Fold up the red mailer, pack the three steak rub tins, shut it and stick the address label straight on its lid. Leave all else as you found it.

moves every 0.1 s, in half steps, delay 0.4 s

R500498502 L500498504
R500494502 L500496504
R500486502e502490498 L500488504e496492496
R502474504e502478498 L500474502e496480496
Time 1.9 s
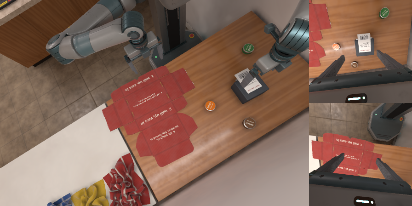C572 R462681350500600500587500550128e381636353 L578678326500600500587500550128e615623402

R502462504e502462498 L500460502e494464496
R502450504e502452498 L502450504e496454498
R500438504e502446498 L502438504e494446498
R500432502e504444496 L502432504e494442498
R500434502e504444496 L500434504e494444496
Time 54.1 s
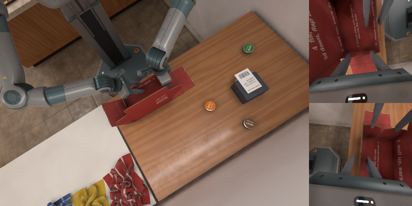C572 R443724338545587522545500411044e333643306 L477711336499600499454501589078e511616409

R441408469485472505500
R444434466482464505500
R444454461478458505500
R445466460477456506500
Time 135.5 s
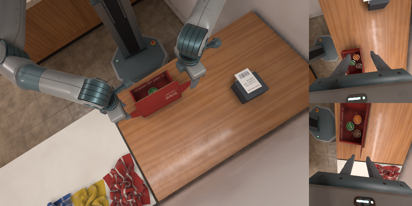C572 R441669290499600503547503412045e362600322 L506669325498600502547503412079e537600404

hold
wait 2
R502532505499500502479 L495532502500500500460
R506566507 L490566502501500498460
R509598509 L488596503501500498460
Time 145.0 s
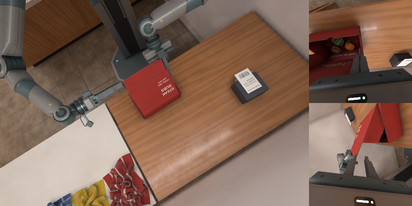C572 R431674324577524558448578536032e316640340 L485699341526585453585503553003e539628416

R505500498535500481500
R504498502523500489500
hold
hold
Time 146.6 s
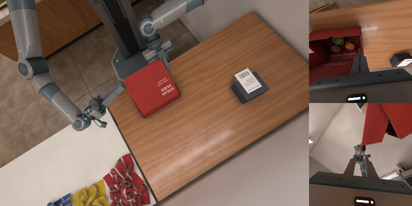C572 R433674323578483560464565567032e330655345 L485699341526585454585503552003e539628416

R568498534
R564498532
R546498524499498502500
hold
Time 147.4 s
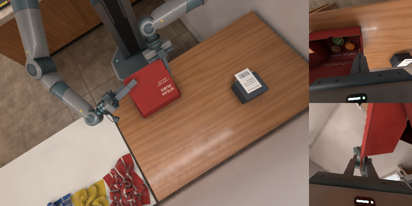C572 R449674330577483561462565566032e338658345 L485699341526585454585503552003e539628416

hold
R499498502
hold
hold
R499500502500500500468 L501500503500500500519
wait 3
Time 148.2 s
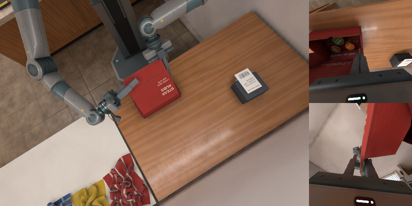C572 R449674331577483562462565565032e339658345 L485699341526585454585503552003e539628416

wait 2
R498498504500500500500 L496486509
L488462521
L489444532e514474502
L498440541e522470510
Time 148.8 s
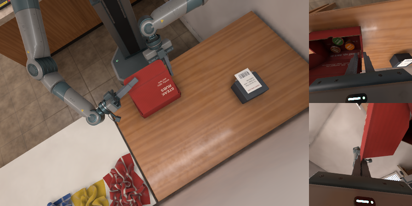C572 R449674331577483562462565565002e339658345 L485699341526585454585503552022e539628416

R498500504496500498500 L518452546e532472526
R497504507493500497500 L544472547e544476547
R496506509488500492500 L561486535503500504500e550474559
R493512506485502495500 L576496516509500509500
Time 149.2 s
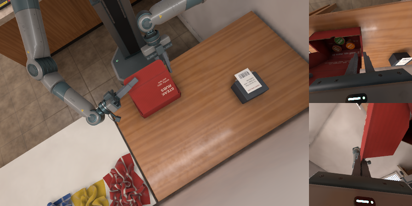C572 R449674331577483562462565565002e339658345 L484694344525585453585503552022e540626416

R484516501482502496500 L585500489517500515500
R473518496481500498500 L590500458526498519500
R461520497478494494500 L590500436533496524500
R457524502476488495500 L586498421538494527500
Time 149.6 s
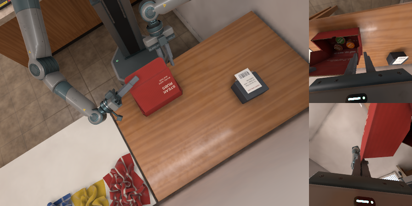C572 R451674333576481563465569563002e341658346 L487689350522585452587506550026e546622421

R459528507474488499500 L560496415538492527505
R481514511475490497500 L478494410529502531500e451484417
R491512514478494496500 L430500414523504526500e431498402
R492510512480496495500 L400504416520504523500e412510390
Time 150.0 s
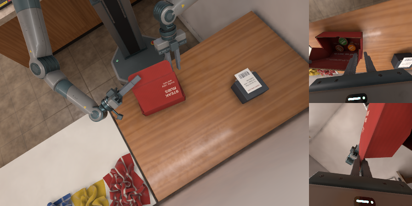C572 R452675333579480559473575561006e339661348 L496689344509592462588511546023e551617427

R492510512482496496500 L390508420517504519500e402516392
R493510510482498496500 L388512423516504518500e397518399
R495512511482500496500 L400518435513502515500
R495512511482500496500 L414528453507502510500
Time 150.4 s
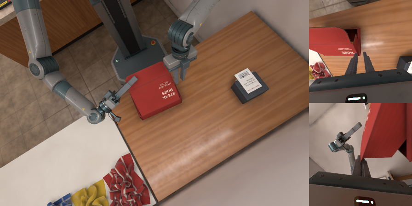C572 R448678334575485564474582550002e339660347 L496689329494598479586516549022e546613417

R496510509482500496500 L428538470
R496510509481500493500 L435546483499500502500
R498510510481500493500 L450546490
R498512510481500493500 L468546494
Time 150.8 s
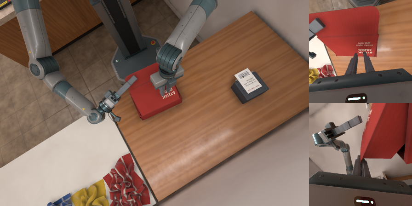C572 R447680335574487566477587543002e339660347 L478692316484598489585520549022e530615401

R498510510477500492500 L485536499
R501510507467498487500 L492534503
R504510506458498480500
R505510504451498477500
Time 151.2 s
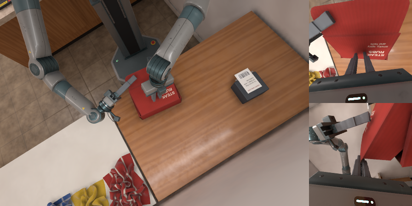C572 R446682336574489566481592535002e338661348 L469698313483598490585520549023e521620395

R507510503449498476500
R509508504450498474500
R510508502450500474500
R510508502451498473500
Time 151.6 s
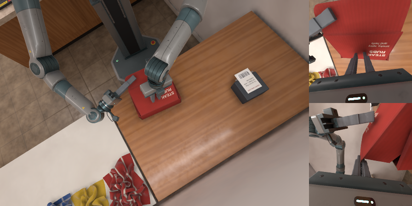C572 R445685337574493567490597521002e338662349 L468700312483598490585519549022e518621394

R511506501451498473500 L497522505
R512506499452498471500
R512506497453498469500
R513504495453498469500
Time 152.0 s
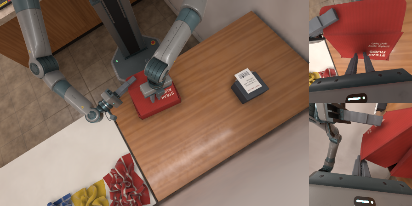C572 R444689337574501568502600496002e337662349 L467700312483598490585519549022e518621394

R515504496454498467500
R516502494454496465500
R516502494454496465500
R517500492455496464500
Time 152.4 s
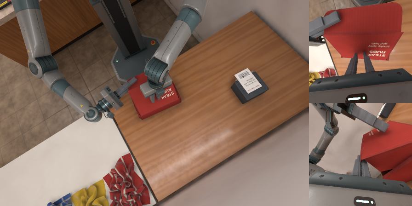C572 R444692337574510566514594470002e336662349 L467700312483598490585520549022e518621394

hold
R513484501497496483500
R509476509523496498500
R507470512539496507500
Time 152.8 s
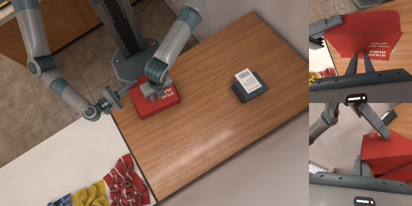C572 R445695336575518563524581447002e335662350 L467700312483598490585520549022e518622394

R507468512546496510500
R507466512547498513500
R507466512546498515500
R508466511546498515500
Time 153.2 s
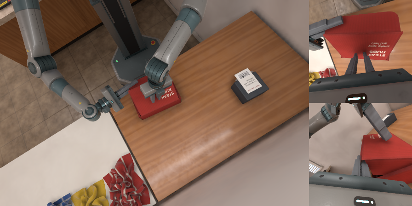C572 R445695335576519563526580445002e334663350 L468700312483598490585520549022e518622394

R509470509538498513500
hold
R508482506
hold
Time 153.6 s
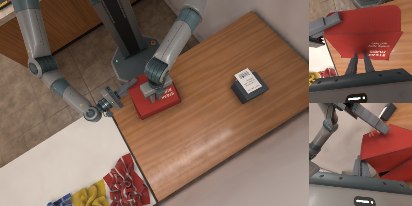C572 R445692337574511566515593467002e336662350 L468700312483598490585520549022e518621394

hold
R509486504500498496522 L497512507
R507486503498498495500 L497504507
R489494495494504495500 L498496504
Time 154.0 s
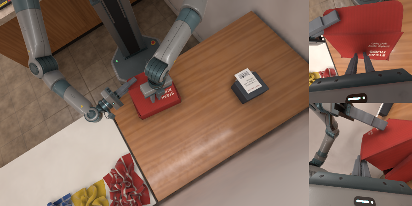C572 R444690337574507567509598480002e337662349 L468700312483598490585520549022e518621394

R470498484488510492500
R454500476485516491500
R443500471481516489500
R424496464476514486500
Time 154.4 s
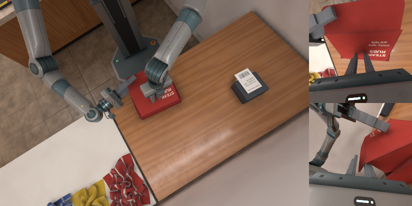C572 R445689337574506567510597480024e337662349 L467701312483598490585520549023e518622394

R409488459469508486500e429476504
R426472474470512488500
R456454495475518493500
R484442515481524498500
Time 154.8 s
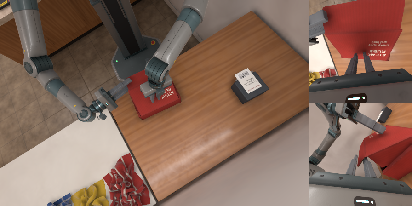C572 R438689333579508561513595471024e329662351 L467700313483598490585520549022e519622394

R502438523481526498500 L500500504
R534454536473520496500 L500502504
R570476548464510492500
R596500558456504490500 L501504503
